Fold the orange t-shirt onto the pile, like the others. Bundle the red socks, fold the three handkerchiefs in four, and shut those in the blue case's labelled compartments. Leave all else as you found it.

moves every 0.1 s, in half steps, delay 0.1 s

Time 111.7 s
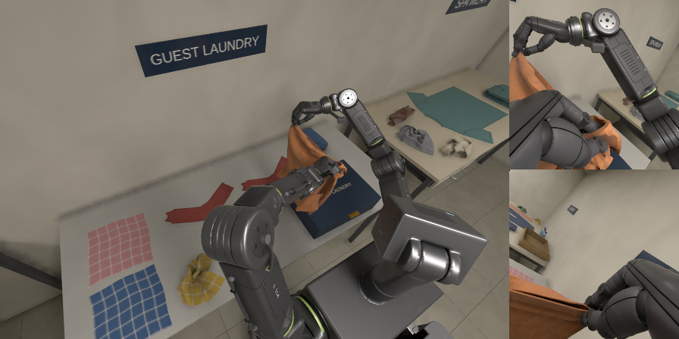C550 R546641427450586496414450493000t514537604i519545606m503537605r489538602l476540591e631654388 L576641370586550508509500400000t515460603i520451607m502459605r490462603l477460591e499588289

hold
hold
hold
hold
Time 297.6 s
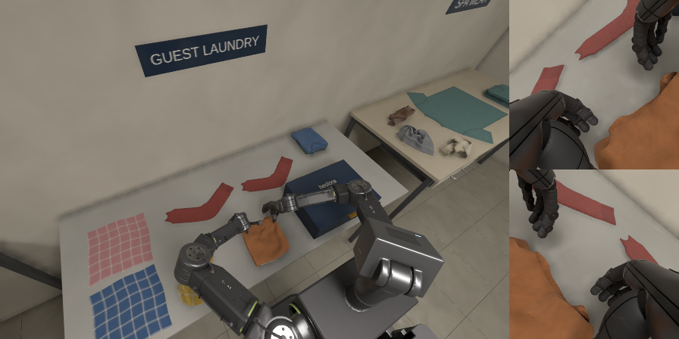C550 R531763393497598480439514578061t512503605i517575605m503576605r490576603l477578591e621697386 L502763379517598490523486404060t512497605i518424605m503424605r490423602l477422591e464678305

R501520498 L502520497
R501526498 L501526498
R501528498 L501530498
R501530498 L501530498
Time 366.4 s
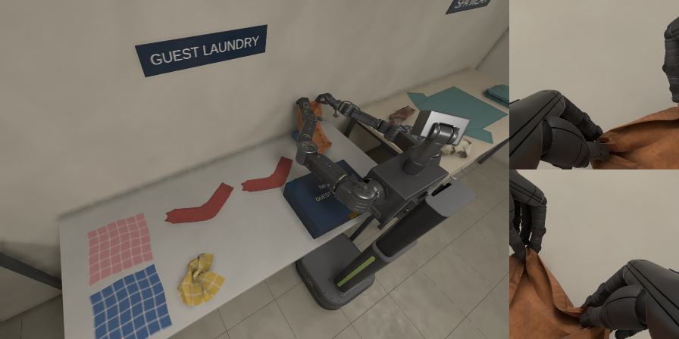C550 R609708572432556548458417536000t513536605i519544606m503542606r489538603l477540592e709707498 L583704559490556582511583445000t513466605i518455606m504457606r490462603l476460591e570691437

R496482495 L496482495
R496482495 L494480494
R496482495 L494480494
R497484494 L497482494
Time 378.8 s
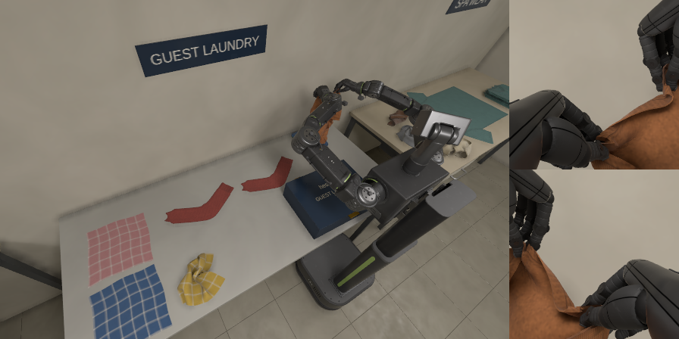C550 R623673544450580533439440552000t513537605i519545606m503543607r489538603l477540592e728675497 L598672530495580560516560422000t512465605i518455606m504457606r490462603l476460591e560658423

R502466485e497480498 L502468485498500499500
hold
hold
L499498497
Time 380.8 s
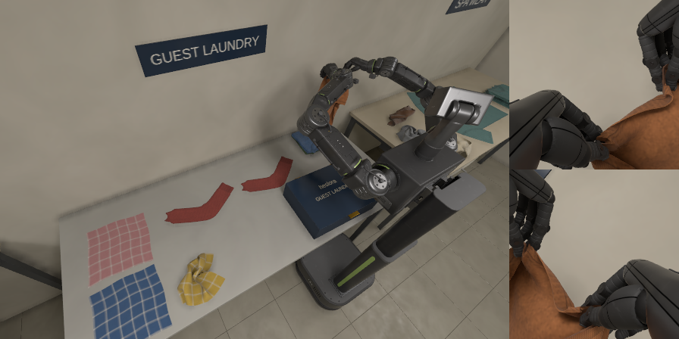C550 R624643541451581533439441553000t513537605i519545606m503543607r489538603l477540592e728648497 L599642527495580559516559421000t512465605i518455606m504457606r490462603l476460591e560630421

R499496497 L499498497
R499496497
hold
hold
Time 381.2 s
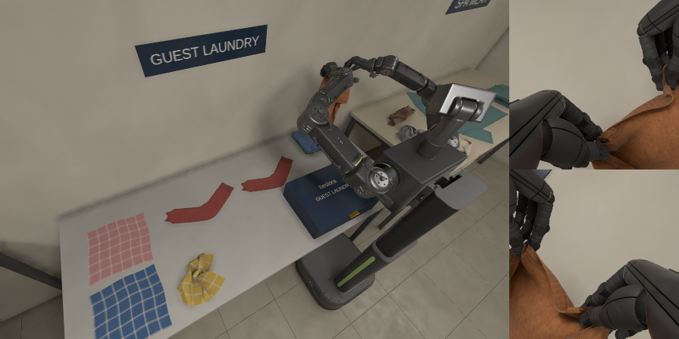C550 R624642542451581533439441553000t513537605i519545606m503543607r489538603l477540592e728648497 L598642527495581559516559421000t512465605i518455606m504457606r490462603l476460591e560630421

hold
hold
hold
hold
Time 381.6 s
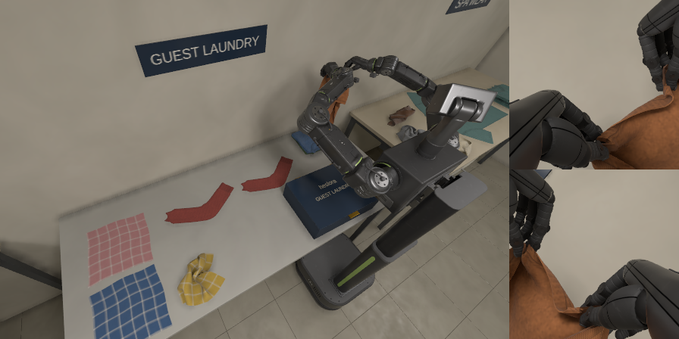C550 R624642541451580533439441553000t513537605i519545606m503543607r489538603l477540592e728648497 L599642527495581559516559421000t512465605i518455606m504457606r490462603l476460591e560630421

hold
hold
hold
hold
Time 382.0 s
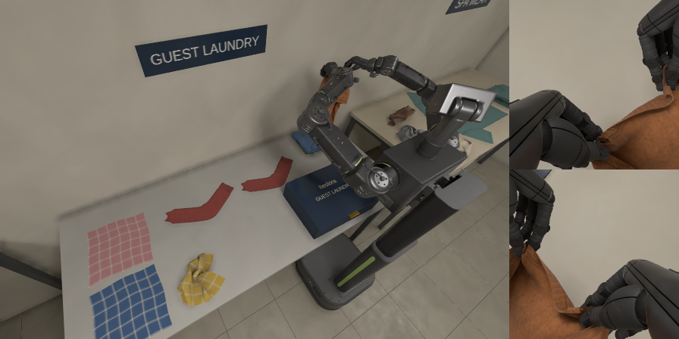C550 R624642542451580533439441553000t513537605i519545606m503543607r489538603l477540592e728648497 L598642527495581559516559421000t512465605i518455606m504457606r490462603l476460591e560630421

hold
hold
hold
hold
hold
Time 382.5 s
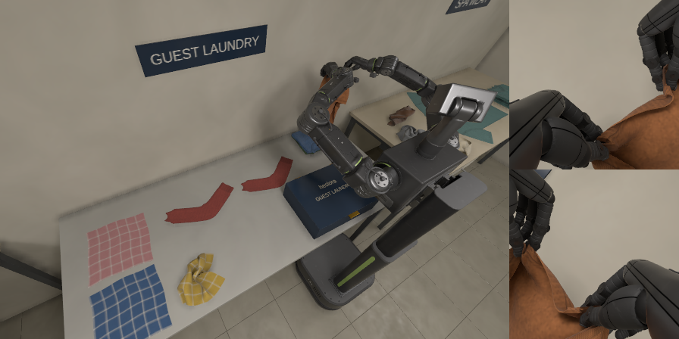C550 R624642542451580533439441553000t513537605i519545606m503543607r489538603l477540592e728648497 L598642527495581559516559421000t512465605i518455606m504457606r490462603l476460591e560630421

hold
B499501500
B497504500
B493509500
B488514500
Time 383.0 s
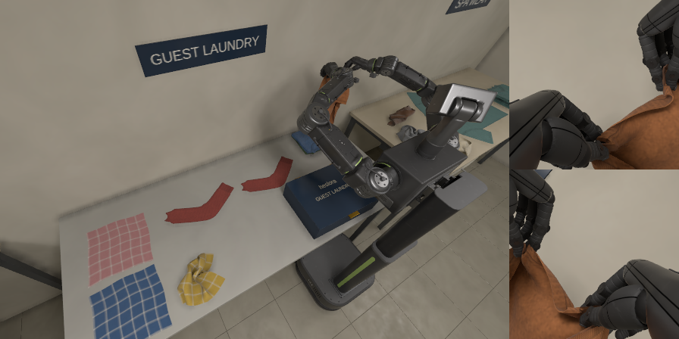C550 R624643541451581533439441553000t513537605i519545606m503543607r489538603l477540592e728648496 L598642527495581559516559421000t512465605i518455606m504457606r490462603l476460591e560630420

B484520500
B480525501
B476530501
B471535500
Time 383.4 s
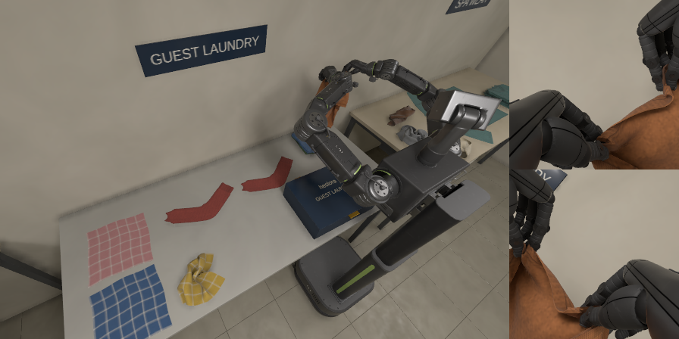C550 R618642528450580533439441552000t513537605i519545606m503543607r489538603l477540592e722648483 L593642513495581559516559421000t512465605i518455606m504457606r490462603l476460591e555630406

B468539500
B465543501
B462546501
B460550500
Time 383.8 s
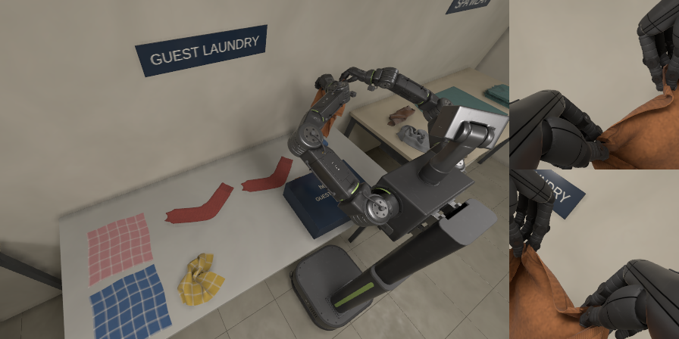C550 R610642506450580533439441552000t513537605i519545606m503543607r489538603l477540592e714648462 L585642492495581559516559421000t512465605i518455606m504457606r490462603l476460591e547630385

B458553501
B455555501
B453556501
B453558501
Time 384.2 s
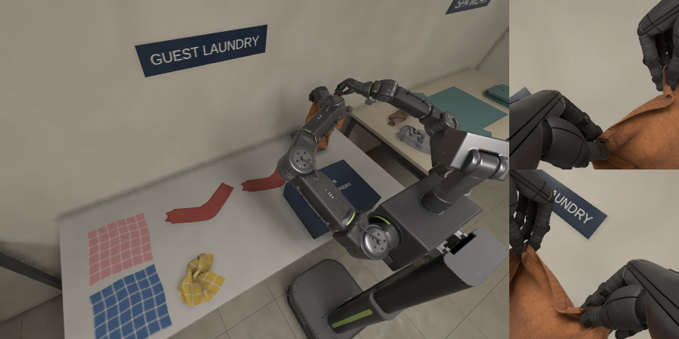C550 R600642483451581533438441552000t513537605i519545606m503543607r489538603l477540592e706648442 L575642468495581559516559421000t512465605i518455606m504457606r490462603l476460591e539630365

B453559501
B452559501
B452558501
B453557501
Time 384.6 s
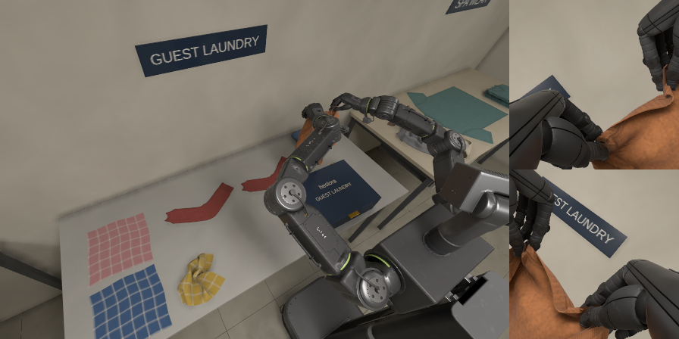C550 R588642453450581532438441552000t513537605i519545606m503543607r489538603l477540592e694648413 L563642438495581559516559421000t512465605i518455606m504457606r490462603l476460591e528630335

B455556500
B456554500
B458552501
B460549501
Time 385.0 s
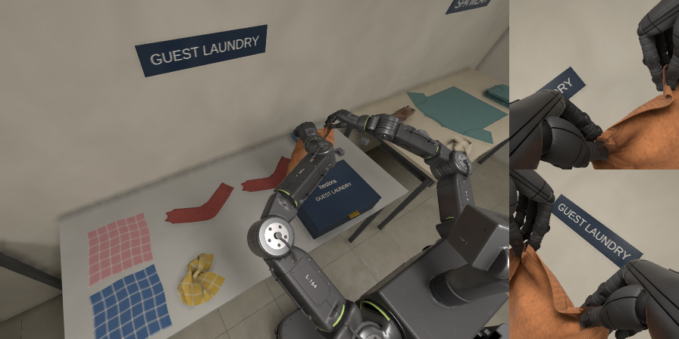C550 R576642421450580532438441552000t513537605i519545606m503543607r489538603l477540592e681648378 L551642407495580559517559421000t512465605i518455606m504457606r490462603l476460591e514630300

B463546501
B466542500
B469538500
B472534500
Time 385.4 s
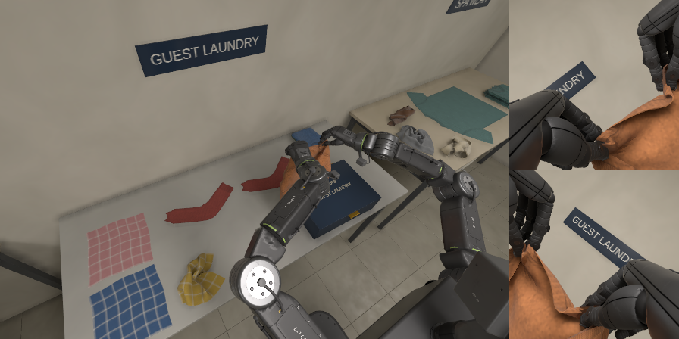C550 R568642402450580533438441552000t513537605i519545606m503543607r489538603l477540592e674648361 L543642387495580559517559421000t512465605i518455606m504457606r490462603l476460591e508630283

B476529501
B480524501
B485519500
B489514500
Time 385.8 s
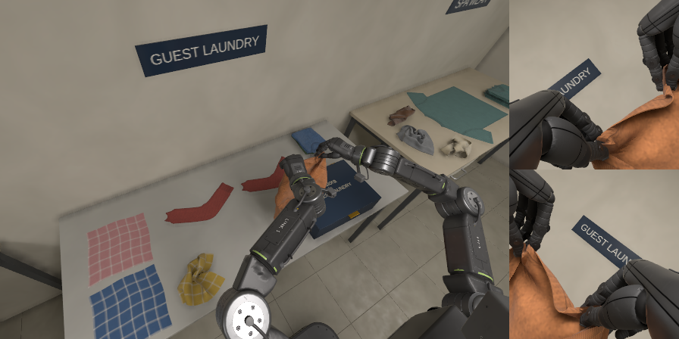C550 R563642386450580532438441552000t513537605i519545606m503543607r489538603l477540592e668648344 L537642372495580559517559421000t512465605i518455606m504457606r490462603l476460591e501630265

B494508500
hold
hold
hold
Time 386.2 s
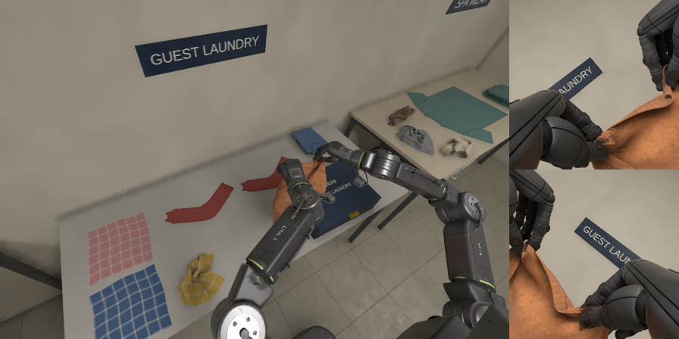C550 R561642384450581532438441552000t513537605i519545606m503543607r489538603l477540592e666648341 L536642370495580559517559421000t512465605i518455606m504457606r490462603l476460591e500630263

hold
R499504478498500499500 L497504477498500499500
R495512460496500495500 L494512462495502497500
R493522448491500492500 L493522448490502494500
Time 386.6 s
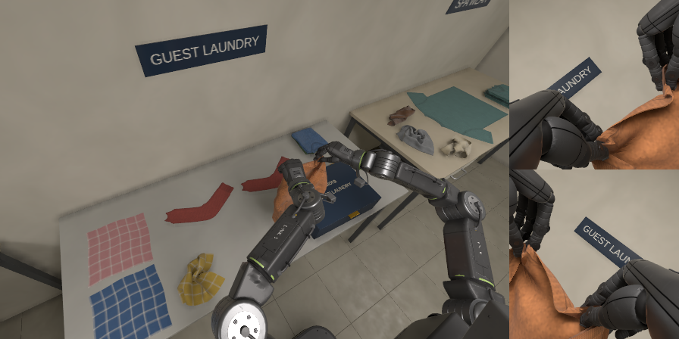C550 R562643383451581531438442552000t513537605i519545606m503543607r489538603l477540592e667648341 L537643368495581558517558420000t512465605i518455606m504457606r490462603l476460591e499630262

R493526440488500489500 L493528440485502494500
R494530434486500488500 L491530435485502494500
R493532429486498488500 L492532430482504494500
R492532426485498489500 L491534428482504494500e471502455
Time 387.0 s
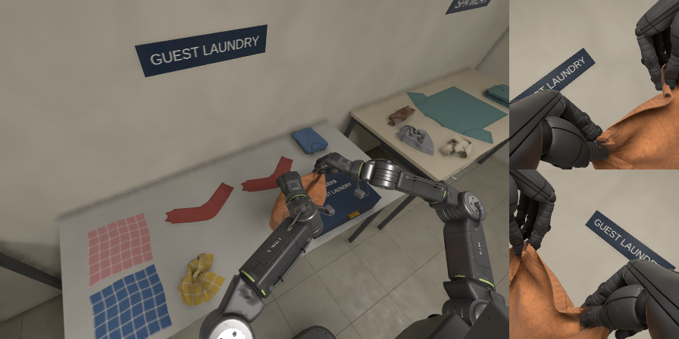C550 R561648373455586526435449556000t513537605i519545606m503543607r489538603l477540592e667648341 L536648359499585552518552416000t512465605i518455606m504457606r490462603l477460591e495631257

R493532424485498489500 L492534426482504494500
R494534427486500488500 L491536428483502493500
R495538428486500488500 L493538429482502492500
R495540432486500485500 L495542432479502492500
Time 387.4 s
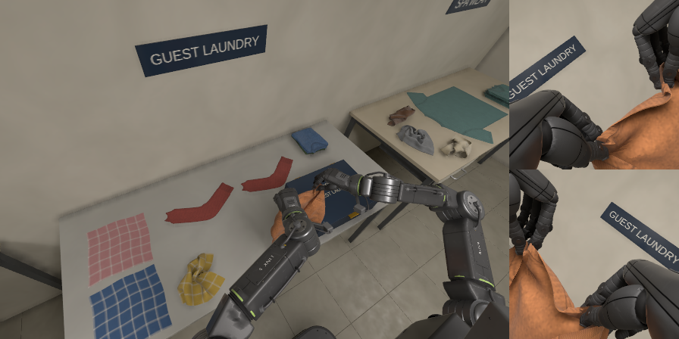C550 R560654360461590519432458560000t513537605i519545606m503543607r489538603l477540592e666647342 L534654346503590544518543411000t512465605i518455606m504457606r490462603l477460591e489632249

R496544435484498484500e482492503 L498546436478502494500
R498548436485498482500 L499550437475502495500
R501550438485500482500 L500552440475500495500
R500552440485500482500 L502552441475500495500e490508478
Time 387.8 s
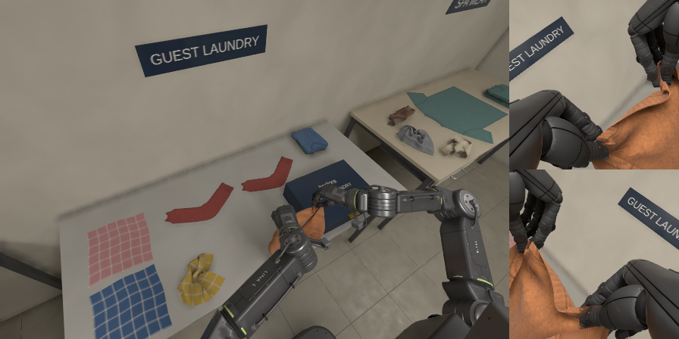C550 R559664348471595509428472563000t513537605i519545606m503543607r489538603l477540592e662646342 L534664333507595530519528406000t512465605i518455606m504457606r490462603l477460591e485635241

R499552442483500481500 L501552443475500495500e491506479
R500554444483500481500e473488503 L502554445475500495500
R501558450485500482500e474486501 L500558452477500496500
R501562462487500483500e480492502 L501562462479500497500
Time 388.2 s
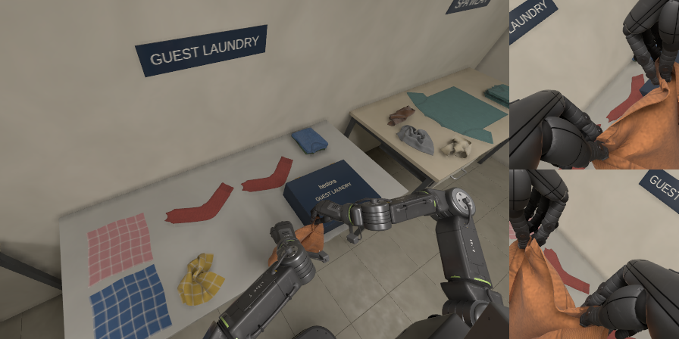C550 R559674338481598500425486565000t513537605i519545606m503543607r489538603l477540592e658645343 L534674324510598516519514403000t512465605i518455606m504457606r490462603l477460591e483636237

R501564470487500486500 L503566471480500498500
R501566482489500487500 L503568483483500497500
R501566491492498491500 L502568492488500497500
R502562497493500492500 L500562496489500498500
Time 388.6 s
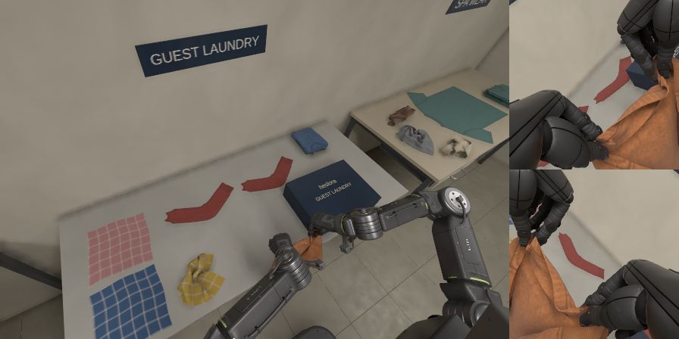C550 R559686334489599493425496566000t513537605i519545606m503543607r489538603l477540592e655648344 L534686320512599506520504402000t512465605i518455606m504457606r490462603l477460591e482640238

R501552498 L501552498
R502534497498500496500 L502532497496500500500
hold
L502502497
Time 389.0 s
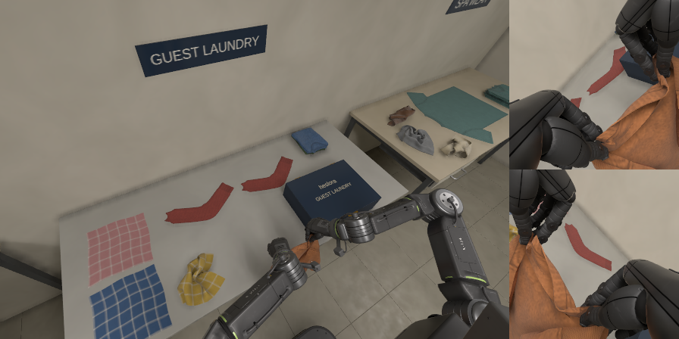C550 R559693334492599491424500565000t513537605i519545606m503543607r489538603l477540592e654651345 L534693320512599503519500402000t512465605i518455606m504457606r490462603l477460591e482643240

R501498498
hold
hold
hold
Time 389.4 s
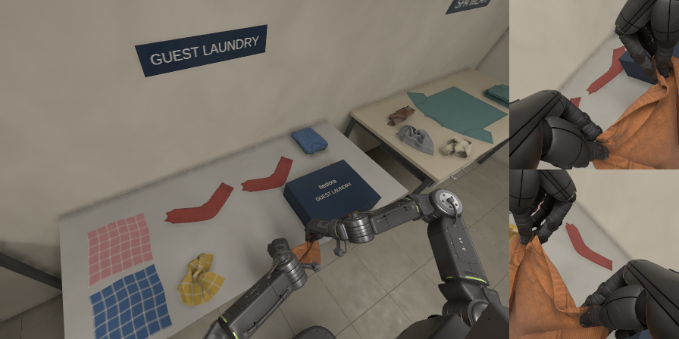C550 R559693334492599491424500565000t513537605i519545606m503543607r489538603l477540592e654651345 L534693320512599503519500402000t512465605i518455606m504457606r490462603l477460591e482644240

hold
hold
hold
hold
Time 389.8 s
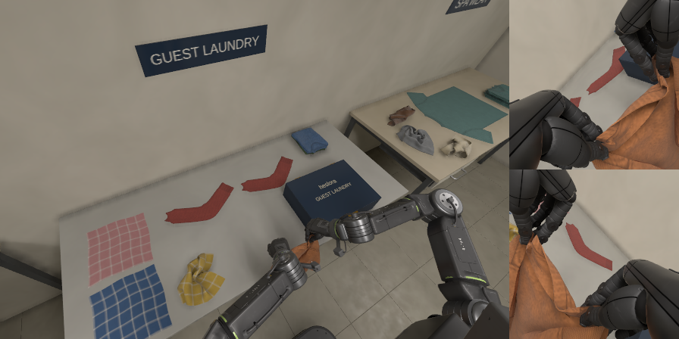C550 R559693334492599491424500565000t513537605i519545606m503543607r489538603l477540592e654651345 L534693320512599503519500402000t512465605i518455606m504457606r490462603l477460591e482643240

hold
hold
hold
hold
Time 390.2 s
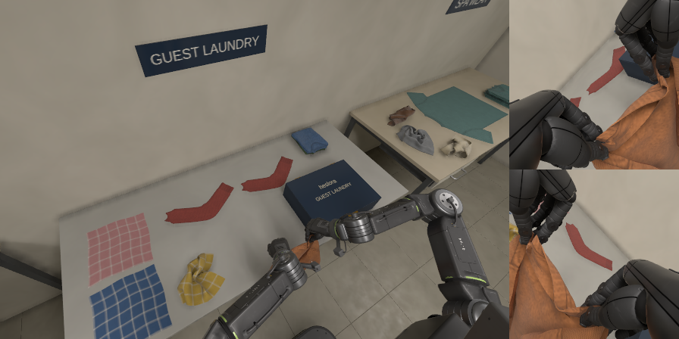C550 R559693334492599491424500565000t513537605i519545606m503543607r489538603l477540592e654651345 L534693320512599503519500402000t512465605i518455606m504457606r490462603l477460591e482643240

hold
hold
hold
hold
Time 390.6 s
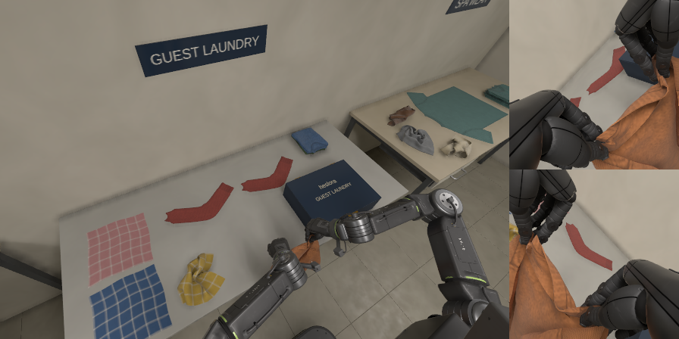C550 R559693334492599491424500565000t513537605i519545606m503543607r489538603l477540592e654651345 L534693320512599503519500402000t512465605i518455606m504457606r490462603l477460591e482643240

hold
hold
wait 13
R494500510 L494502510
R487504522 L486504524
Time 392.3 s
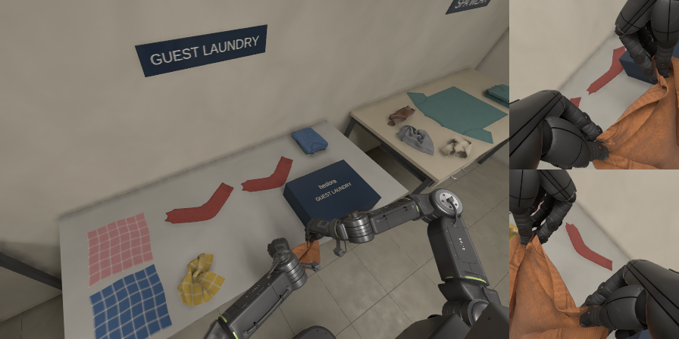C550 R559693334492599491424500565000t513537605i519545606m503543607r489538603l477540592e654651345 L534693320512599503519500402000t512465605i518455606m504457606r490462603l477460591e482643240

R479506536 L479506536e506500517
R476508546 L474508545
R474512549 L472510548
R474516549e480506502 L471516550
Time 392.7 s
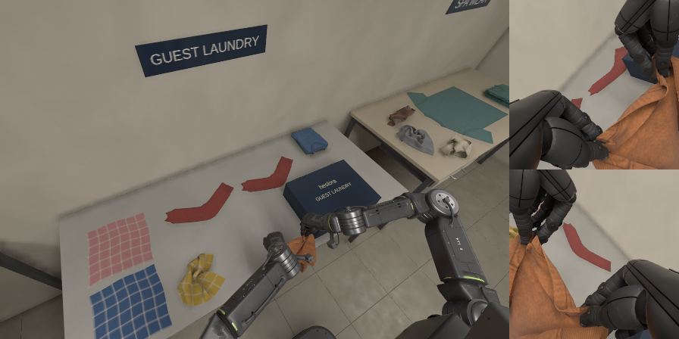C550 R555695341492599490424500565000t513537605i519545606m503543607r489538603l477540592e652652345 L530695327512599502519500402000t512465605i518455606m504457606r490462603l476460591e482644242

R473522547 L472522548
R473528547 L473530547
R474536545 L475536543
R477540544 L476540542
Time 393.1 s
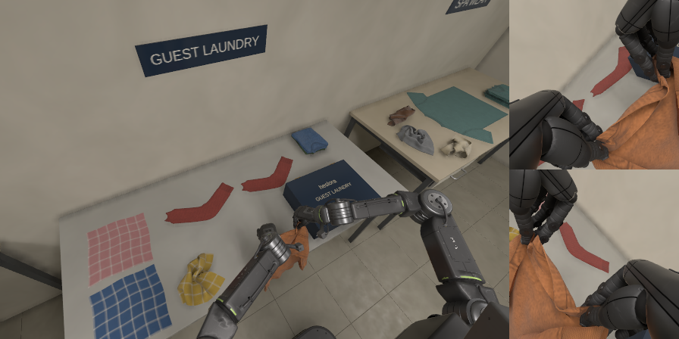C550 R550700351492599490424500565000t513537605i519545606m503543607r489538603l477540592e647655346 L525700337512599502519500402000t512465605i518455606m504457606r490462603l477460591e484647248

R478542543 L476542542
R479542541 L476542542
R477542540 L476542542
R477544540 L477542540e516520532
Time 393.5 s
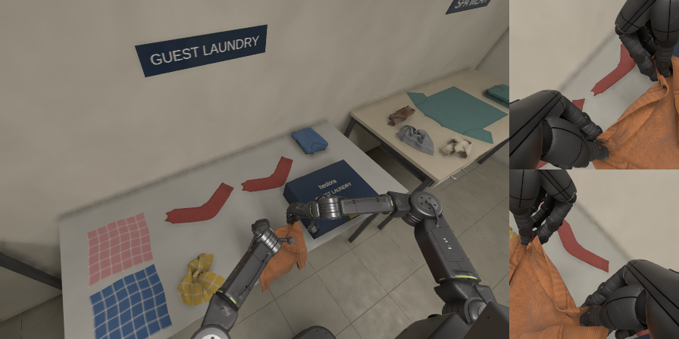C550 R546706358492599490424500565000t513537605i519545606m503543607r489538603l477540592e644658346 L521706344512599502519500402000t512465605i518455606m504457606r490462603l477460591e485651252

R476544542 L477544540
R476544542e467520497 L477544540
R478544543 L477544540
R477544540 L477544540
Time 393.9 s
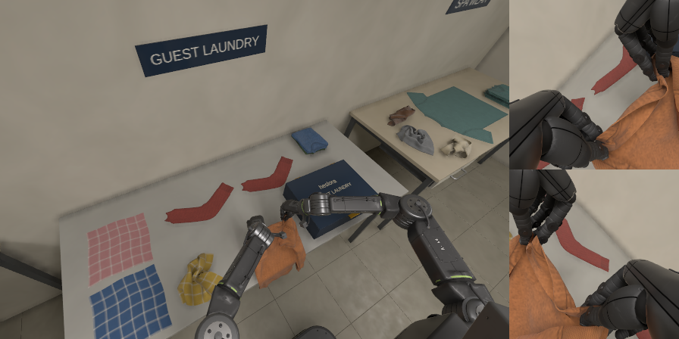C550 R542714365492599490424500565000t513537605i519545606m503543607r489538603l477540592e639663346 L517714351512599502519500402000t512465605i518455606m504457606r490462603l477460591e488655257

R480546539 L475546539
R478544538 L475544539
R477544540 L477544540
R477544540 L477544540
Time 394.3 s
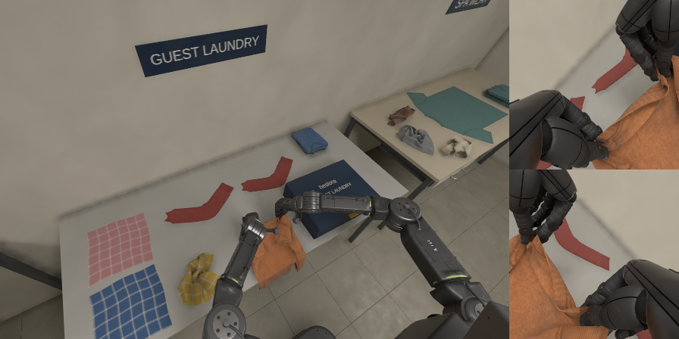C550 R538722373492599490424500565000t513537605i519545606m503543607r489538603l477540592e633667345 L512722359512599502519499402000t512465605i518455606m504457606r490462603l477460591e492660263

R478542538 L478542538
R480540535 L480540535
R482534531 L484536532
R486530524 L486530524
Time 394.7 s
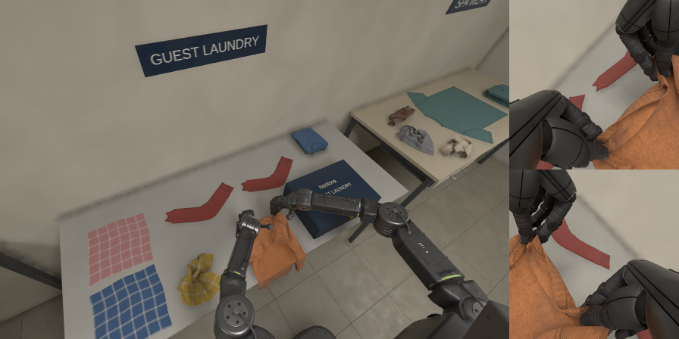C550 R533731381492599490424500565000t513537605i519545606m503543607r489538603l477540592e624673342 L508731367512599502519500402000t512465605i518455606m504457606r490462603l477460591e499668270

R491518516 L491518516
hold
hold
R502498497
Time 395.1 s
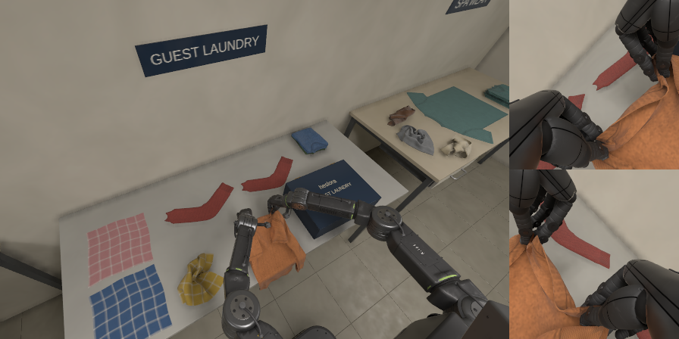C550 R532733383492599490424500565000t513537605i519545606m503543607r489538603l477540592e620675341 L506733369512599502519500402000t512465605i518455606m504457606r490462603l477460591e501671272

hold
hold
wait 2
L503498495
hold
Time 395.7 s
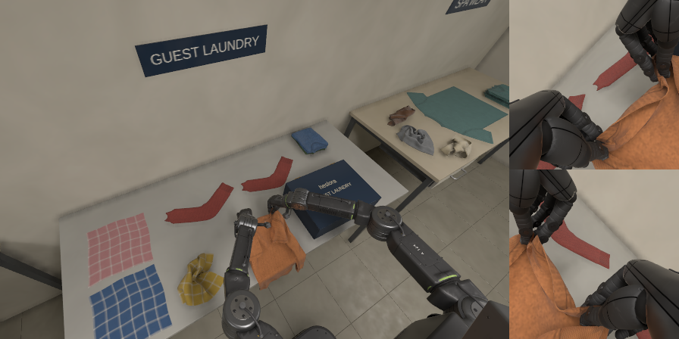C550 R532733383492599491424500565000t513537605i519545606m503543607r489538603l477540592e620675341 L506733369512599503519500402000t512465605i518455606m504457606r490462603l477460591e501671272

hold
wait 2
R503498495
R504498493 L504498493 B501501500
R507498492 L505498491 B502501500
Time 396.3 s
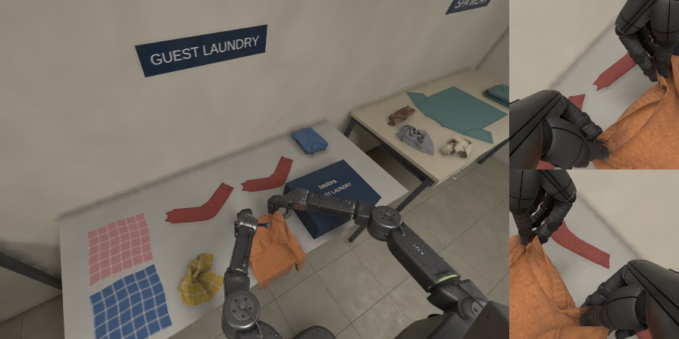C550 R532733383492599491424500565000t513537605i519545606m503543607r489538603l477540592e621675341 L507733369512599503519500402000t512465605i518455606m504457606r490462603l477460591e501670272

R506498490 L506498490 B504500500
R507498488 L507498488 B505500500
R510498487 L510498487 B506500500
R512498486 L510498483 B507501499
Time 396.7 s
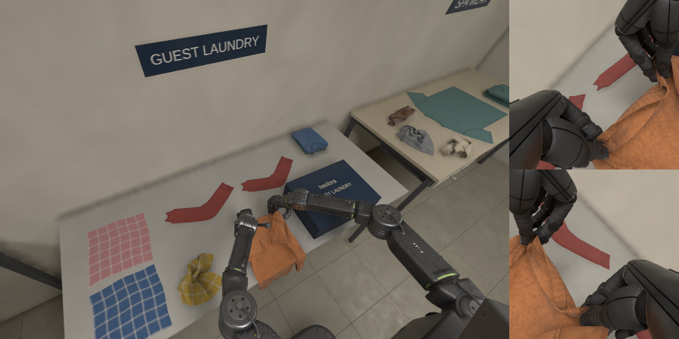C550 R532733383492599491424500565000t513537605i519545606m503543607r489538603l477540592e621675342 L506733369512599503519500402000t512465605i518455606m504457606r490462603l477460591e499670272

R513498482 L511498481 B508501499
R512498479e513490505 L512498479 B509501500
R513498478e513492505 L513498478e491490492 B510500500
R516498477e518492506 L514498476 B511501499
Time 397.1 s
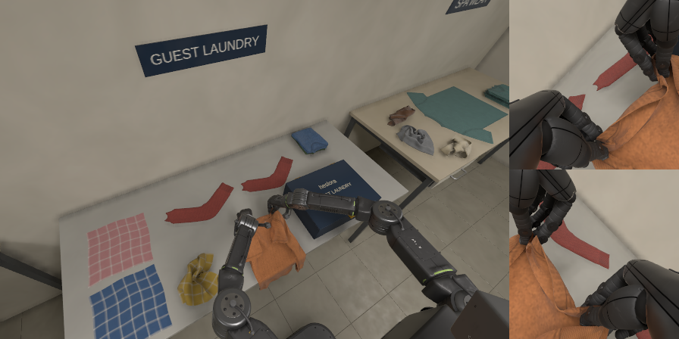C550 R532733383492599491424500566000t513537605i519545606m503543607r489538603l477540592e623674346 L506733369512599503519500402000t512465605i518455606m504457606r490462603l477460591e495669273

R517498475 L517498475 B512501499
R518498473 L519498472 B512501500
R517498471 L517498471 B513501500
R520498470 L521498468 B514501499
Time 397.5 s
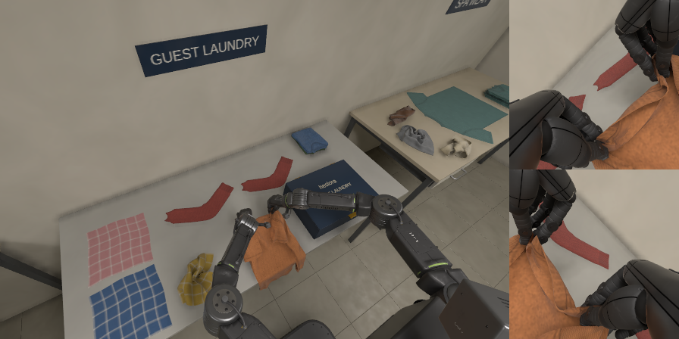C550 R532733383491599491425499566000t513537605i519545606m503543607r489538603l477540592e624673351 L506733369512599503519500402000t512465605i518455606m504457606r490462603l477460591e490667274

R521500468 L521498468 B515501499
R521500468 L521500468 B515501499
R522500466 L522500466e490492490 B516501499
R522498466 L521498464 B516501499
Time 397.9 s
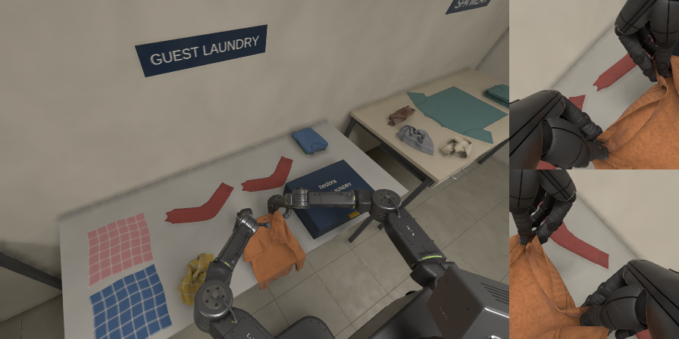C550 R532733383491599491425499566000t513537605i519545606m503543607r489538603l477540592e626672357 L506733369512599503519501402000t512465605i518455606m504457606r490462603l477460591e483666276

R523498465 L523498465 B517501499
R523498465 L522498462 B517502499
R524498463 L524500463 B517502500
R524500463 L522500462 B517501500
